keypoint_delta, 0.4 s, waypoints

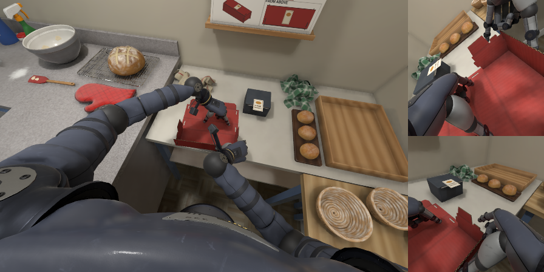R 114 579 296, -9 84 53, 97 -4 23, 72, tips 15 -12 123, 16 105 124, 6 43 74, -10 40 66, -21 39 60. L 62 612 437, 1 100 0, -99 1 16, 72, tips 15 12 123, 16 -106 124, 6 -44 74, -10 -40 66, -21 -39 59. Base. Camera 636, 0 86 51, 100 0 0

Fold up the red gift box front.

R499500500505500501496501499t500500501i500500501m500500500r500500500l500500500 L499508498t500501500i500499499m500500500r500500500l501500500 B500500500
